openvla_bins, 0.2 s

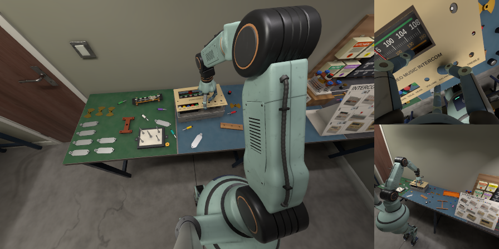R 126 -151 751, 18 51 84, 64 59 -49, 72, tips 0 -57 147, 1 10 139, -55 35 147. Base. Head -5 60. Camera 713, 0 -50 -87

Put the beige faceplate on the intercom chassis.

128 131 133 129 130 127 102 128 128 128 128 128 128 128 128 128 128 128 128 128 128
